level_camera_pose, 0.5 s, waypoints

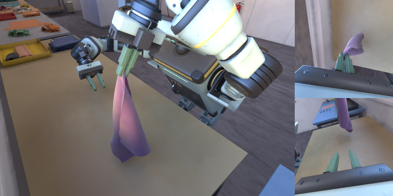R -223 434 645, 50 51 -70, -81 -1 -59, 32. L -59 201 367, -41 91 -12, 82 42 38, 4. Base. Camera 626, 0 61 79, 100 0 0
R444609411550551430419499441032 L485550342459591488582542538004 B500500500

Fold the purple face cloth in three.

R445609411552544427419499441032 L485548347459590485563539567003
